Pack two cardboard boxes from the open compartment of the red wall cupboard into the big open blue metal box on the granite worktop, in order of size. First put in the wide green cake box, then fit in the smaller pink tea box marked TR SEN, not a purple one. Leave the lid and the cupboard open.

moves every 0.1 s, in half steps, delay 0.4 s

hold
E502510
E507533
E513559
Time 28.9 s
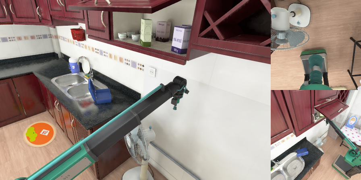C527 R570643460500600500576500435040e551603447

E516572
E514562
hold
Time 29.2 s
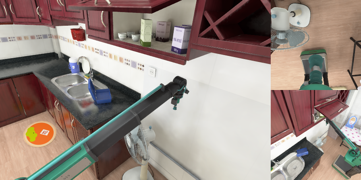C527 R570642460500600500576500435040e551603447

hold
hold
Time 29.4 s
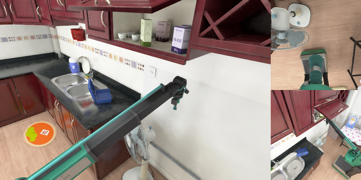C527 R570642460500600500576500435040e551603447

hold
hold
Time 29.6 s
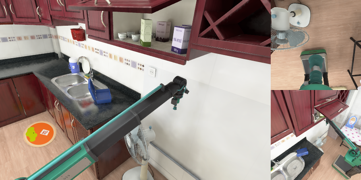C527 R570642460500600500576500435040e551603447

hold
hold
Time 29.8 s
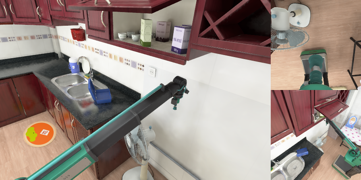C527 R570642460500600500576500435040e551603447

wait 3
R500502500e500500500
hold
Re500500500
Re500502500
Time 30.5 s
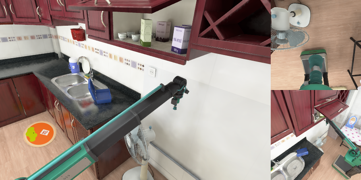C527 R570643460500600500576500435040e551603447

Re498496501
Re498498501
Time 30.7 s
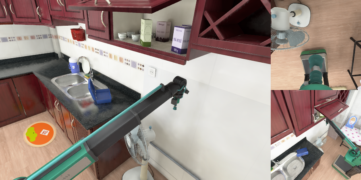C527 R570642460500600500576500435040e551603447

Re498498501
Re498498501
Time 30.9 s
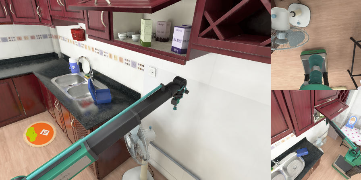C527 R570643460500600500576500435040e551603447

Re498496501
Re499496498
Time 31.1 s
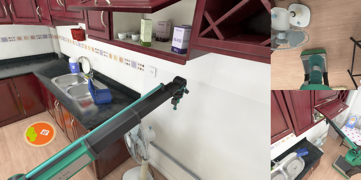C527 R570643460500600500576500435040e551602447

Re498496501
Re500498500
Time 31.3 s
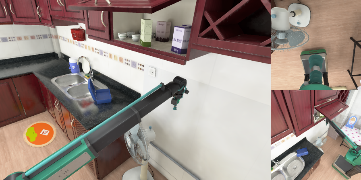C527 R570643460500600500576500435040e550602447

Re498496501
Re500498500
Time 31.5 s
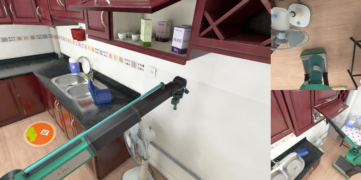C527 R570643460500600500576500435040e550602447

Re499494498
Re500498500
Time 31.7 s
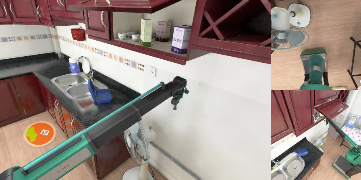C527 R570643460500600500576500435040e550601447

Re498496501
Re499494498
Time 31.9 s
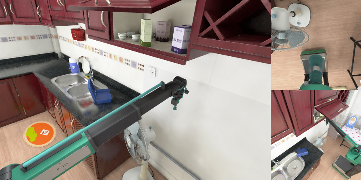C527 R570643460500600500576500435040e550601447

Re498496501
Re497494500
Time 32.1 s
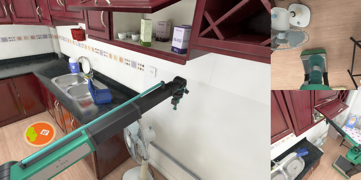C527 R570643460500600500576500435040e550600447

Re498496501
Re499494498
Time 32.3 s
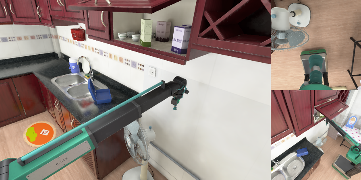C527 R570643460500600500576500435040e550600447

R500500500e500496500
Re499494498
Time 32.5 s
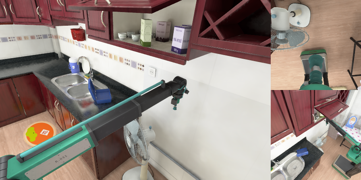C527 R570643460500600500576500435040e550599446

R500498500e499494498
Re500498500
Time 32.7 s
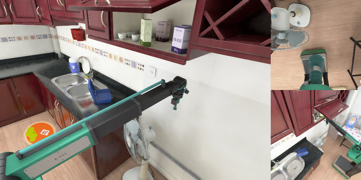C527 R570643460500600500576500435040e550599446

hold
R500498500e498496501
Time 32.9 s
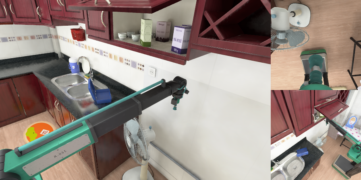C527 R570643460500600500576500435040e550598446

hold
hold
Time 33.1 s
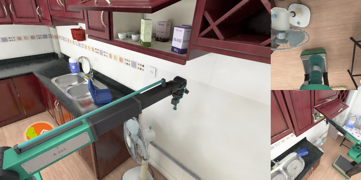C527 R570643460500600500576500435040e550598446

hold
hold
